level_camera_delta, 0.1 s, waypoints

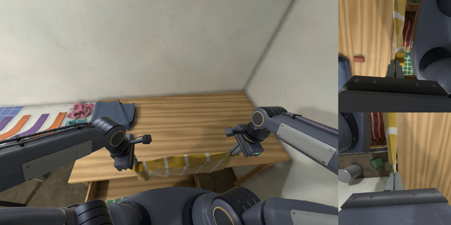R 275 524 236, -7 100 -1, -10 0 99, 2. L -138 524 193, 11 99 1, 10 0 -99, 2. Base. Head -6 49. Camera 1595, 0 76 65, 100 0 0

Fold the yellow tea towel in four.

R500508508502500500499 L498507509502500501498 B499500500 E498500
